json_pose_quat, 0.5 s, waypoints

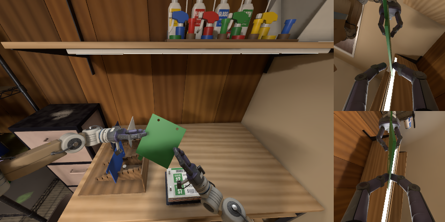R 390 -48 1143, 45 57 68, -87 13 47, 0, tips 0 -7 145, 0 7 146. L 436 77 1191, -12 -98 16, 86 -18 -47, 12, tips 0 15 145, 0 -14 146. Base. Head -2 32. Camera 106 -2 1503, 85 -3 -53, -3 -100 0
{"right": {"position": [0.390, -0.048, 1.143], "rotation": [0.639, -0.041, 0.397, 0.657], "gripper": 0.000, "thumb": [0.000, -0.007, 0.145], "index": [0.000, 0.007, 0.146]}, "left": {"position": [0.436, 0.077, 1.191], "rotation": [0.349, 0.366, 0.536, -0.677], "gripper": 0.012, "thumb": [0.000, 0.015, 0.145], "index": [0.000, -0.014, 0.146]}, "base": [0.000, 0.000, 0.000], "head": [-0.033, 0.559]}

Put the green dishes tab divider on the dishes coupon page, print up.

{"right": {"position": [0.390, -0.050, 1.141], "rotation": [0.651, -0.058, 0.405, 0.639], "thumb": [0.000, 0.019, 0.128], "index": [0.000, -0.031, 0.118]}, "left": {"position": [0.457, 0.116, 1.181], "rotation": [0.349, 0.366, 0.537, -0.675], "index": [0.000, -0.015, 0.147]}, "head": [-0.032, 0.560]}
